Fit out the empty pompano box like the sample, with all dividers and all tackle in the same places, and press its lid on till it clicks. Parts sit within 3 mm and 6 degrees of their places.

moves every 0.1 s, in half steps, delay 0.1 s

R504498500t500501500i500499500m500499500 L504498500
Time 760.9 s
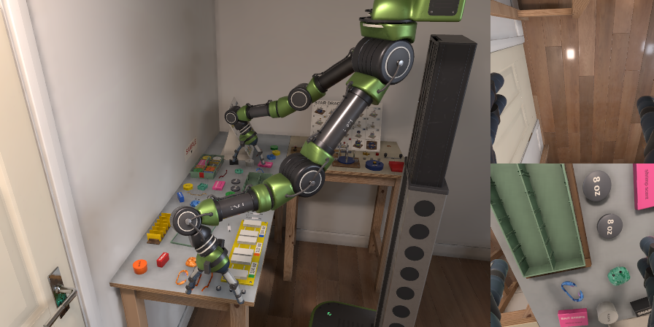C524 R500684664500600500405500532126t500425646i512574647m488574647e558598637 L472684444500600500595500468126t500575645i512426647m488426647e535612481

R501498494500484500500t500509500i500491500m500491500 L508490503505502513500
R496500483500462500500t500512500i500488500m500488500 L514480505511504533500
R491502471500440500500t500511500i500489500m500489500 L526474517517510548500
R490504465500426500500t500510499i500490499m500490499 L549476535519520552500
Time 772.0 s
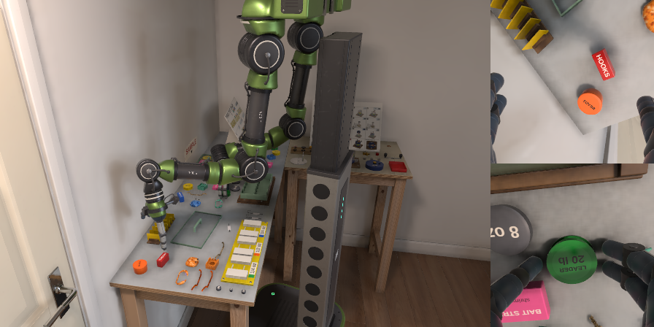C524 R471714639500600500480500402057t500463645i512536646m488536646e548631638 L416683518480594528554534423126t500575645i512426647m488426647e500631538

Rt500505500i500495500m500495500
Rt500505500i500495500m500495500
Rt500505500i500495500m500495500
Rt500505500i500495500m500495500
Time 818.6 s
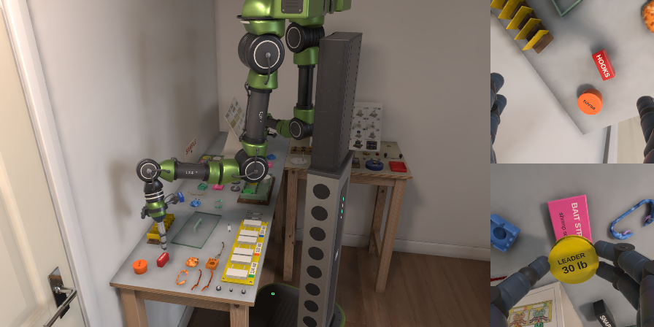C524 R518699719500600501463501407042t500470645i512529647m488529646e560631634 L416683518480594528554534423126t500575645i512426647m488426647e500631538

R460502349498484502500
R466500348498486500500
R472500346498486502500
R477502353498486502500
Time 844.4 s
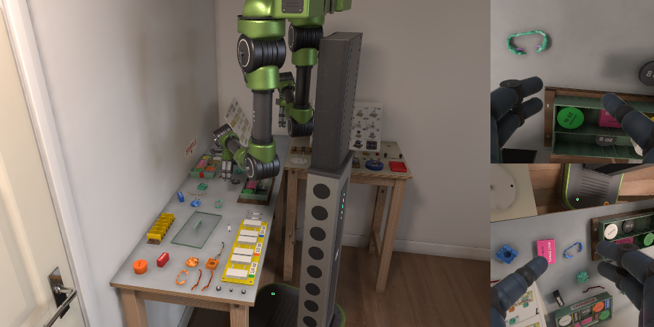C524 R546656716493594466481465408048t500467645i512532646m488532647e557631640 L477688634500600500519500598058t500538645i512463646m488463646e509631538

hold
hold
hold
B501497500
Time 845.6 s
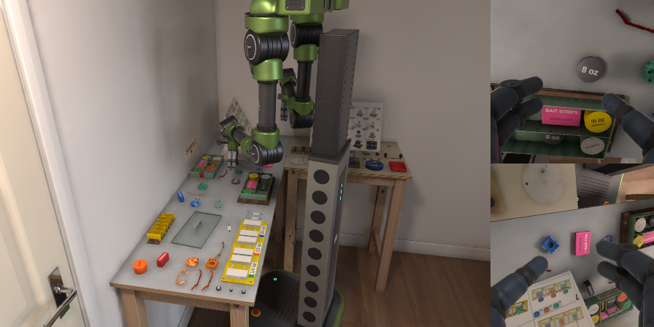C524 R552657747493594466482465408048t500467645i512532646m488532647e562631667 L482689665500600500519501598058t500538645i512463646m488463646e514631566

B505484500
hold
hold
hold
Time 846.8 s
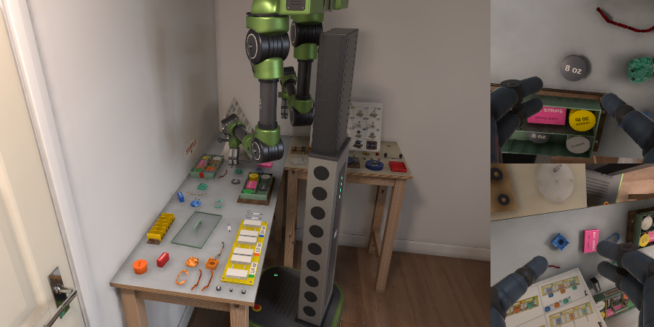C524 R553656751493594466482465408048t500467645i512532646m488532647e564631676 L483689670500600500519500598058t500538645i512463646m488463646e516631574

L502560500
L502556500
L502536498
hold
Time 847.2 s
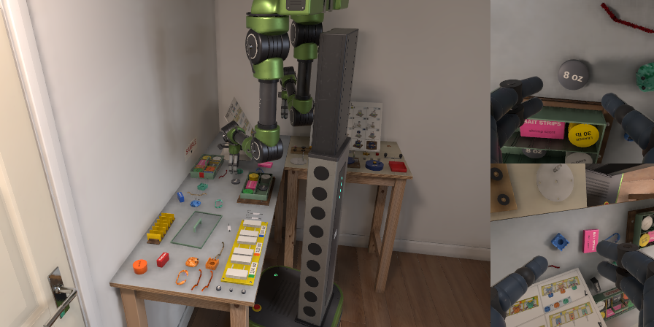C524 R553656752493594466482465408048t500467645i512532646m488532647e564631675 L483698670500600500519500598058t500538645i512463646m488463646e516631575

L500504496
hold
hold
hold
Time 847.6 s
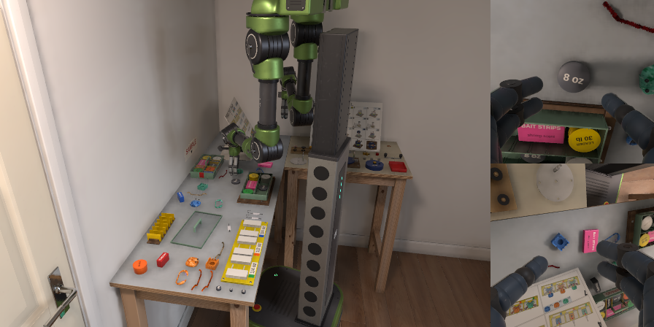C524 R553656751493594466482465408048t500467645i512532646m488532647e564631676 L483699670500600500519500598058t500538645i512463646m488463646e516631575

L502518498
L504540498500500498500
L504558498
L502564500
L500556500
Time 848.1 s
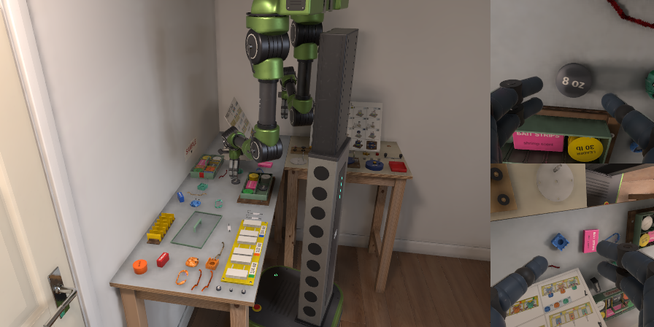C524 R553656751493594466482465408048t500467645i512532646m488532647e564631676 L483704670500600500519500598058t500538645i512463646m488463646e515631576

L500544498
L502526496
hold
hold
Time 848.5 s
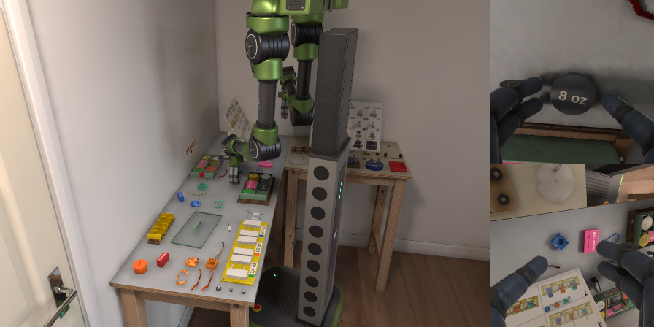C524 R553656752493594466482465408048t500467645i512532646m488532647e564631676 L483714670501600500519500598058t500538645i512463646m488463646e514631578

hold
hold
Lt500496500i500504500m500504500
Lt500495500i500505500m500505500
hold
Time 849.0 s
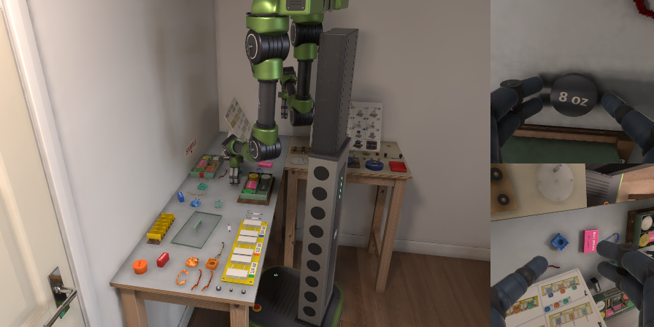C524 R553656751493594466482465408048t500467645i512532646m488532647e564631676 L483714670501600500519500598056t500537645i512464646m488464646e514631578

Lt500495500i500505500m500505500
Lt500496500i500504500m500504500
Lt500496500i500504500m500505500
Lt500501500i500504500m500504500
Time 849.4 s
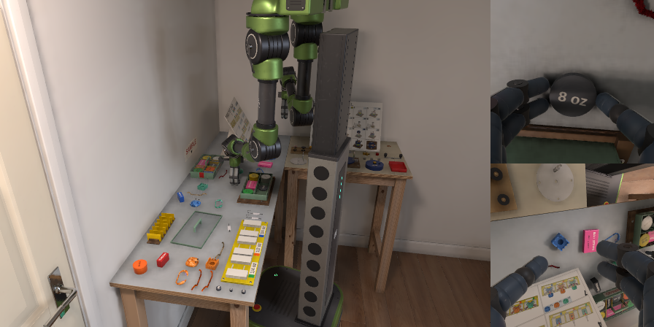C524 R553656751493594466482465408048t500467645i512532646m488532647e564631676 L483714670501600500519500598045t500532645i512470646m488470646e514631578

Li500504500m500504500
Li500501500m500504500
Lt500494499i500503499
Lt500487498i500507499m500506499
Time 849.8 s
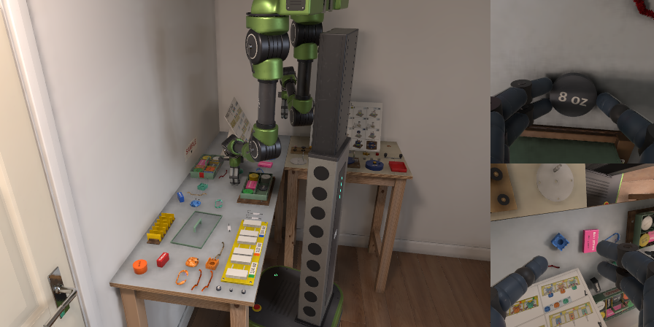C524 R553656751493594466482465408048t500467645i512532646m488532647e564631676 L483714670501600500519500598043t500533645i512472646m488473646e514631578

Lt500483496i500510497m500510497
L500496498i500510497m500511497
L500482498t500485496i500512497m500513496
L500464498
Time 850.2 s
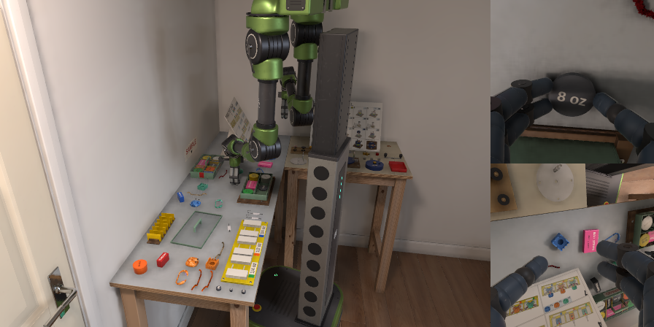C524 R553656752493594466482465408048t500467645i512532646m488532647e564631676 L483714670501600500519500598039t500529645i512473646m488474646e514631578

L500446498
L505436494m500512497
L519438488
L541446476
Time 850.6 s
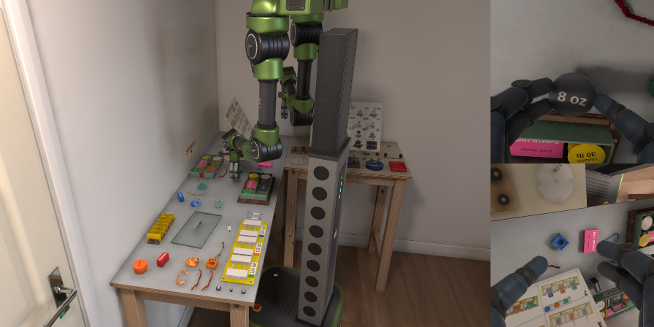C524 R553656751493594466482465408048t500467645i512532646m488532647e564631675 L484705670500600500519500598039t500529645i512473646m488474646e515631576

L571466457
L595480442
L610492433
L612496431
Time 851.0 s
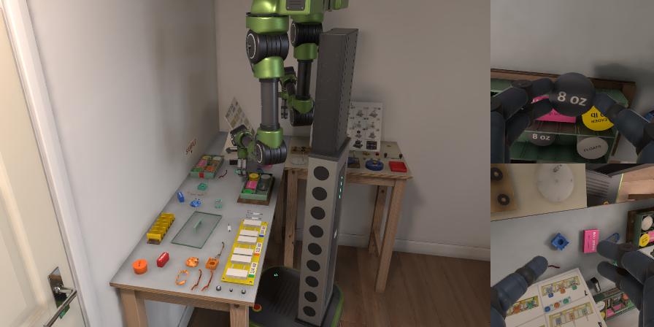C524 R553656752493594466482465408048t500467645i512532646m488532647e564631675 L496699662500600500519500598039t500529645i512473646m488474646e519631566

L603500436500500500500
L590504445
L569512459
L547518471
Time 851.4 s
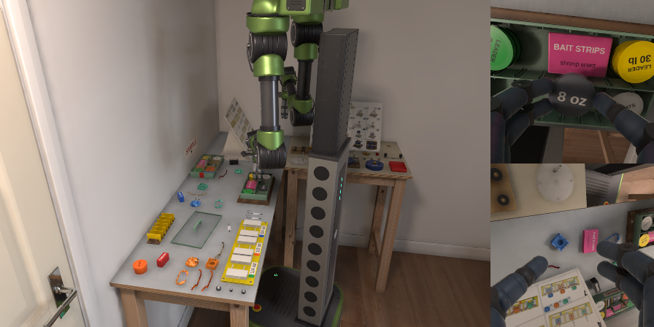C524 R553655751493594466482465408048t500467645i512532646m488532647e564631676 L513700651500600500519500598039t500529645i512473646m488474646e518628551

L526514483
hold
hold
L502500498
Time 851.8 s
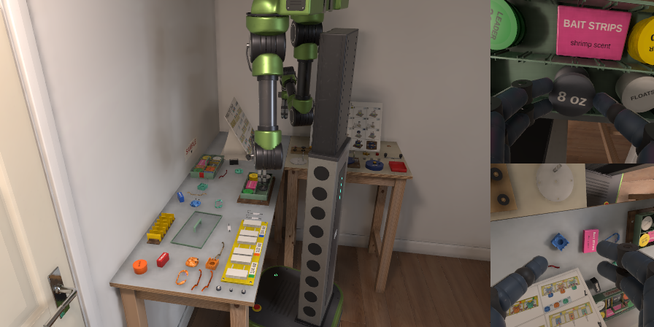C524 R553656751493594466482465408048t500467645i512532646m488532647e564631676 L517702648500600500519500598039t500529645i512473646m488474646e515627547

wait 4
L500498500
hold
L502498500
L502498500
hold
hold
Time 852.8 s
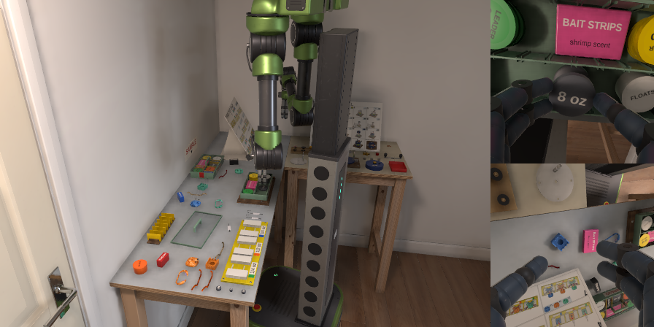C524 R553656751493594466482465408048t500467645i512532646m488532647e564631676 L517702649500600500519500598039t500529645i512473646m488474646e515627547

hold
L500510496500500498500t500487497i500510498m500510497
L500522496t500489498i500509498m500509498
L500532496500502498500t500490498i500508498
L500532498t500491498m500508498
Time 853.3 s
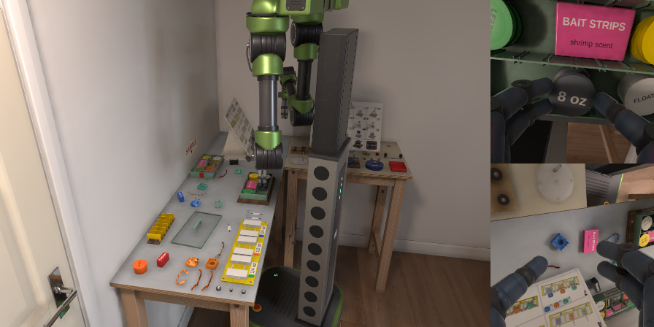C524 R553656751493594466482466408048t500467645i512532646m488532647e564631676 L517705649501600500519500598039t500530645i512473646m488474646e515627548

L500522498t500491498i500507499m500507498
L500510498500500500500
Lt500492499i500506499
hold
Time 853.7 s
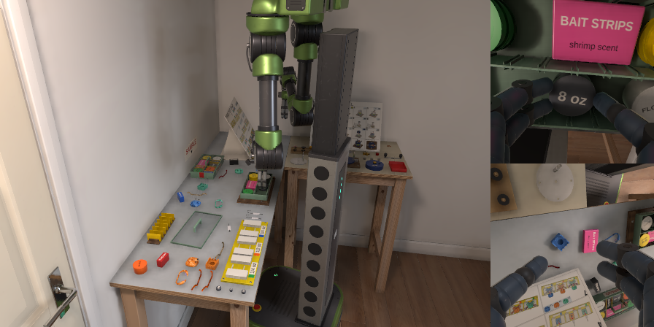C524 R553656751493594466482465408048t500467645i512532646m488532647e564631676 L517709649501600500520500598039t500530645i512473646m488474646e516627549

hold
Lt500496499i500503499m500503499
Lt500500499i500500501m500500501
Lt500501500i500498500m500498500
Lt500503500i500497500m500497500
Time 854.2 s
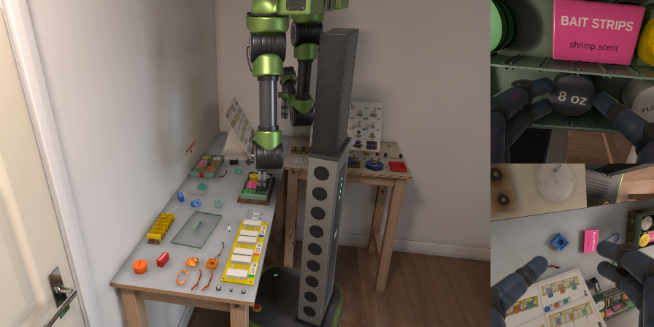C524 R553656751493594466482465408048t500467645i512532646m488532647e564631676 L517709648501600500520500598041t500530645i512473647m488473646e516627549

hold
Li500498500m500498500
Li500498500m500497500
Li500498500
L502494498
L502482498
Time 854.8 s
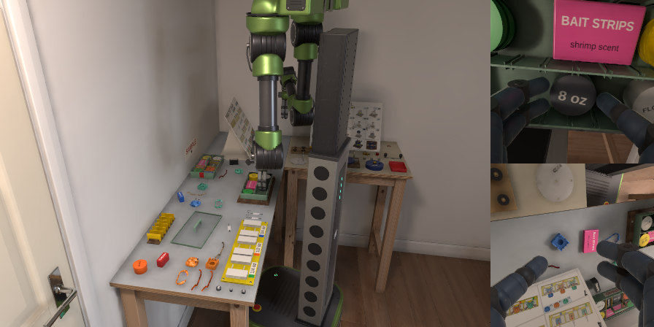C524 R553656751493594466482465408048t500467645i512532646m488532647e564631676 L517709648501600500520500598047t500533645i512469647m488470647e516627549

L500468498
L500452500
L490450485500496500500
L472456461500492500500
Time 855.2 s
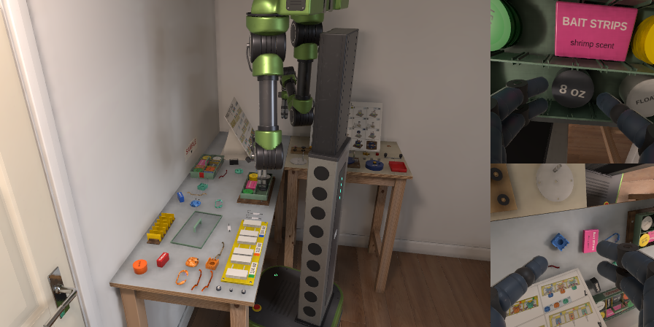C524 R553656751493594466482465408048t500467645i512532646m488532647e564631676 L517704648501600500520500598048t500533645i512468647m488468646e516627548

L447472430500484500500
L426484404500480500500
L415494391500476500500
L415496389500478502500
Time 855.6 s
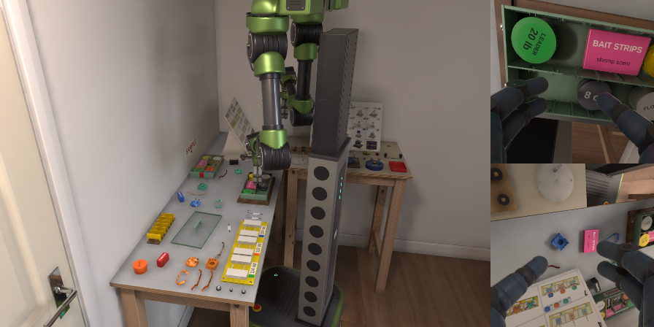C524 R553656751493594466482465408048t500467645i512532646m488532647e564631676 L509698639502600500512500599048t500533645i512468647m488468646e522623539

L419498395498478502500
L420498397494478501500
L418498397490478501500
L413494394478478500500
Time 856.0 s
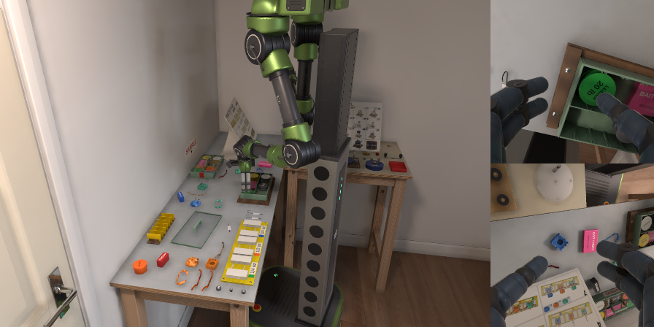C524 R553655751493594466482466408048t500467645i512532646m488532647e564631676 L494697620502600500498501600048t500533645i512468647m488468646e545618539

L407490390462476498500
L403488389445476492500
L403486389431476487500
L403486389423476484500
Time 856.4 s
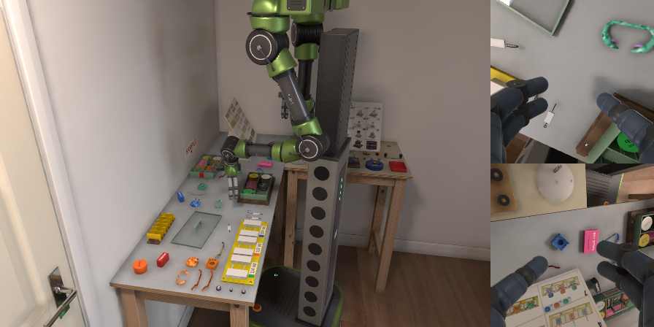C524 R553656751493594466482465408048t500467645i512532646m488532647e564631676 L479696602504598482485519597048t500533645i512468647m488468646e554621557

L403486389423476482500
L401486387439474484500
L401488385463474488500
L404494381498476502500
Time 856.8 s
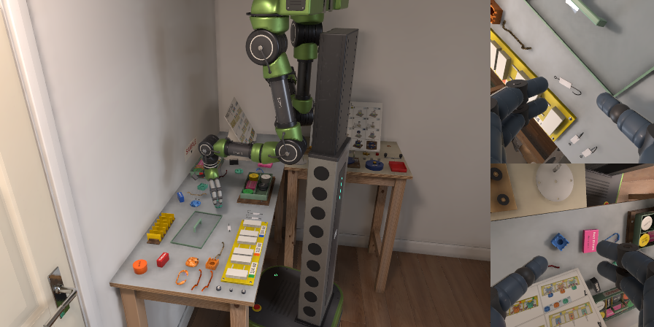C524 R553656751493594466482466408048t500467645i512532646m488532647e564631676 L462694583519582446476558578048t500533645i512468647m488468646e536629569

L408500380531476515500
L412506380551478528500
L416508381563478537500
L414508378560478540500
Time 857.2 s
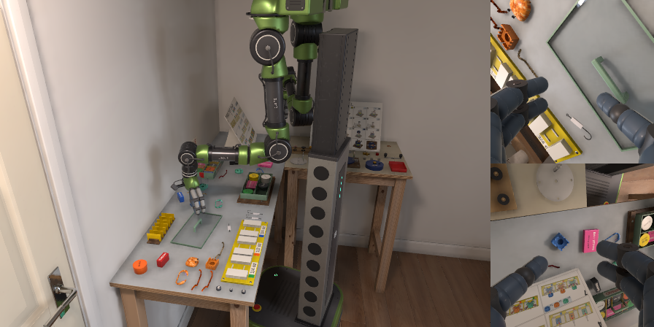C524 R553656751493594466482465408048t500467645i512532646m488532647e564631676 L446694563523588458462548579048t500533645i512468647m488468646e525631577

L409506374554476540500
L407504372541476532500
L407502374528474523500
L406500376515474514500
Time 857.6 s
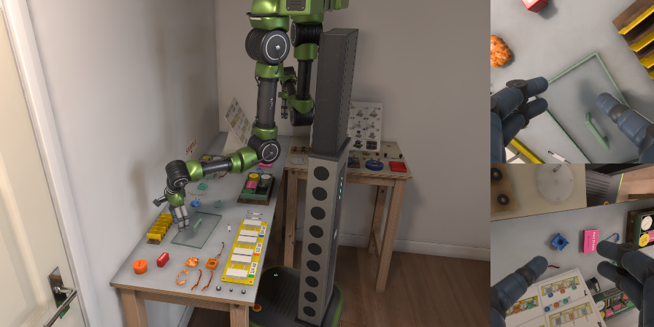C524 R553656751493594466482465408048t500467645i512532646m488532647e564631676 L429696544506600493444509583048t500533645i512468647m488468646e511631574

L406498378505474509500
L412496384500476504500
L419496395500478502500
L433496413498482502500
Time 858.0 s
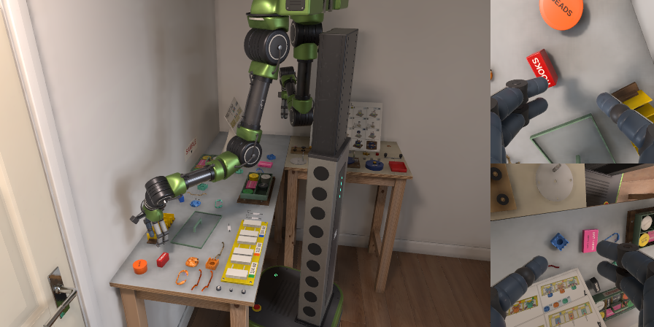C524 R552655751493594466482466408048t500467645i512532646m488532647e564631676 L412696523500600501432500573048t500533645i512468647m488468646e492627560

L449494432498486502500
L468496458
L486496480
L499496494500498500500
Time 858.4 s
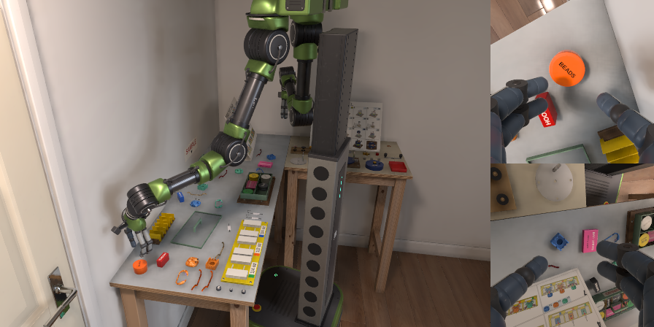C524 R552655751493594466482466408048t500467645i512532646m488532647e564631675 L401696510500600500426500567048t500533645i512468647m488468646e481621550

hold
hold
hold
hold
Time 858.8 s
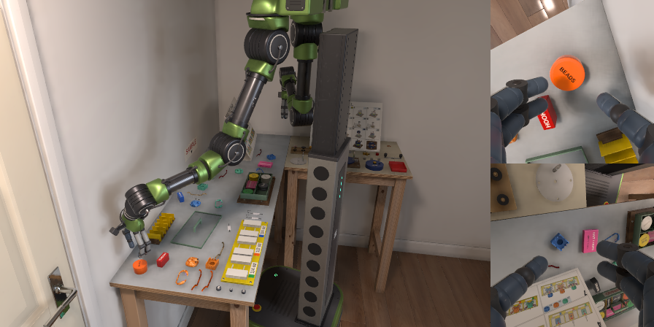C524 R553655751493594466482466408048t500467645i512532646m488532647e564631675 L401696509500600500425500566048t500533645i512468647m488468646e480620549

L505518494t500503500i500497500m500497500
L505538488t500506500i500494500m500494500
L505556488
L505562490
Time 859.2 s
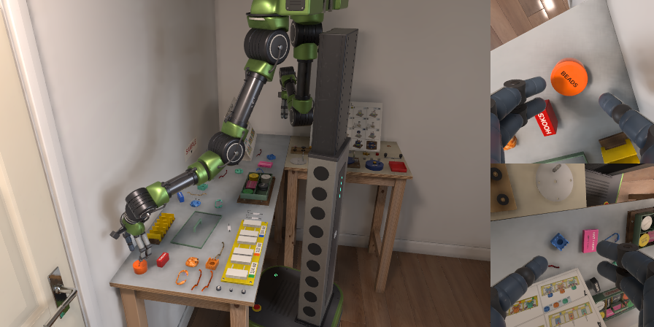C524 R553655751493594466482466408048t500467645i512532646m488532647e564631675 L401700508500600501425500566055t500537645i512465647m488465647e479620548

L504558496
L502544498498500502500
L502526500
hold
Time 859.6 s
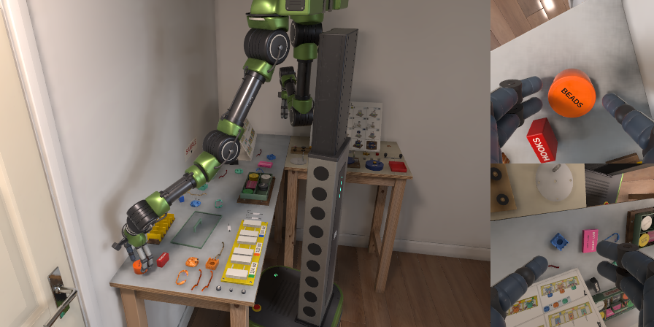C524 R552655751493594466482466408048t500467645i512532646m488532647e564631675 L401710507500600500425500566059t500539645i512463647m488463646e475616544

hold
hold
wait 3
L502496502
hold
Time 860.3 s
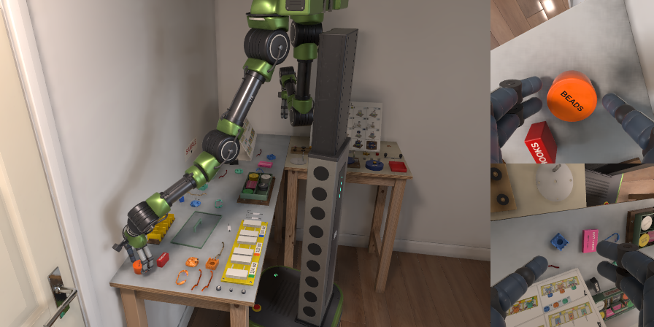C524 R552655751493594466482466408048t500467645i512532646m488532647e564631675 L401711507500600500425500566060t500539645i512463647m488463646e475616544

hold
hold
Lt500496500i500504500m500504500
Lt500495500i500505500m500505500
hold
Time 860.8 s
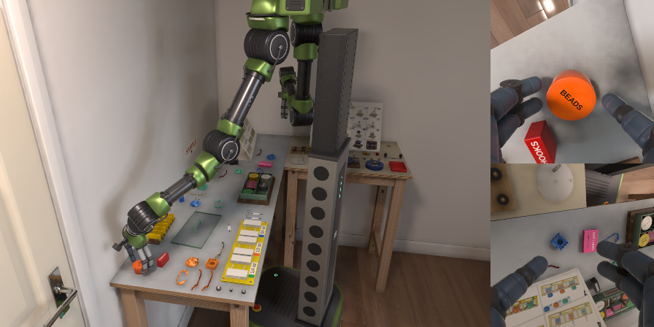C524 R552655751493594466482466408048t500467645i512532646m488532647e564631675 L401710507500600500425500566057t500538645i512464647m488464646e475616544

Lt500495500i500505500m500505500
Lt500495500i500505500m500505500
Lt500495500i500505500m500505500
Lt500495500i500505500m500505500
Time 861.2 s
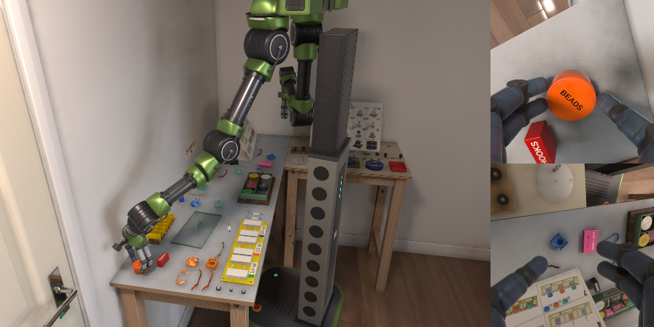C524 R552655751493594466482466408048t500467645i512532646m488532647e564631675 L401710507500600500425500566045t500532645i512469647m488469647e475616544

Lt500501500i500505500m500501500
Lt500498500i500502500m500502500
Lt500493498i500504499m500505499
Lt500488497i500506498m500508498
Lt500488497i500508498
L502496500i500509498m500509498
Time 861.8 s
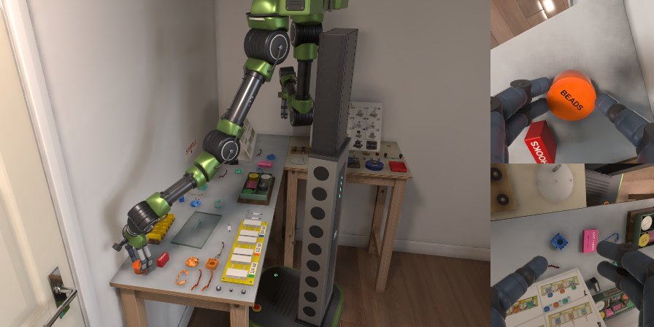C524 R552655751493594466482466408048t500467645i512532646m488532647e564631675 L401710507500600500425500566042t500530645i512472647m488471647e475616544

L504482500
L504464500
L502446500
L504434504
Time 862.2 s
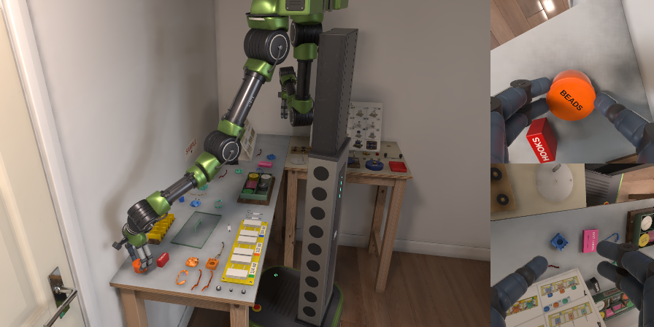C524 R552655751493594466482466408048t500467645i512532646m488532647e564631675 L401708507500600500425500566041t500529645i512472647m488471647e476617546

L520438522500506500500
L540446544500512500500
L565466573500518500500
L585482595500522498500
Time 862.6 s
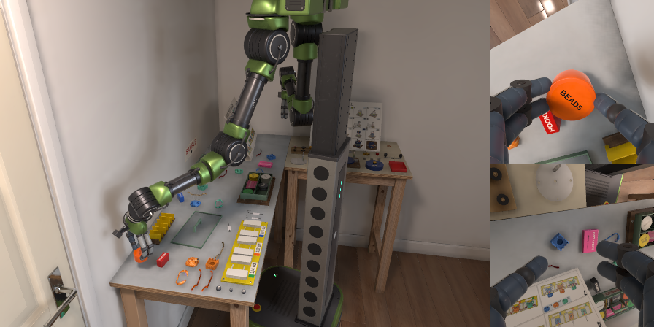C524 R552655751493594466482466408048t500467645i512532646m488532647e564631675 L403699509500600500426500567041t500529645i512472647m488471647e483622551

L595492611500526498500
L600496617500528498500
L600498619493528493500
L598496619483526486500
